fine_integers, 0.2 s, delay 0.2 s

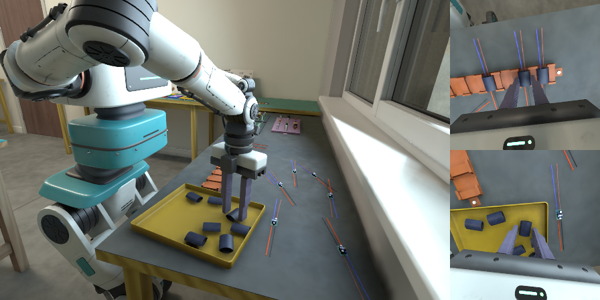R 428 -99 24, 0 0 -100, 93 -38 0, 39. L 323 452 25, 0 0 -100, 0 100 0, 30. Base. Camera 545 -613 378, -26 90 -34, 96 29 3
42806,-9880,2367,-26060,-17506,62,3946,32286,45183,2483,60,-31408,-71,3022,0,0,0

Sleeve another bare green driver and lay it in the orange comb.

42764,-9897,2025,-26056,-17509,53,2846,32263,45188,2334,58,-31412,-76,4522,0,-5,0
